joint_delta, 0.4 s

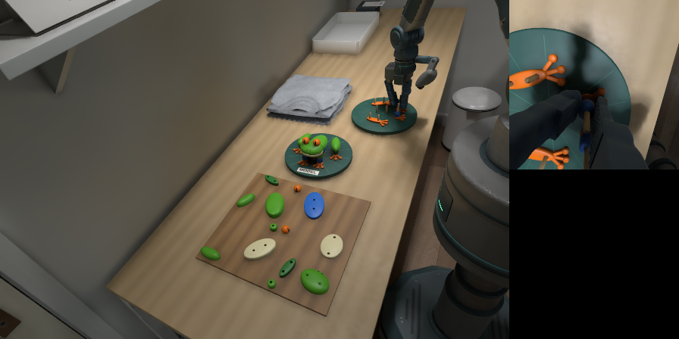R joints 59 47 109 -5 26 -125, 284 -433 49, -5 2 -100, -94 33 6, 17. Torso joints 268. Base. Camera 302 673 748, 38 -65 -66, -92 -35 -18

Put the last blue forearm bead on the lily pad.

R501510498499491501495 B500500500
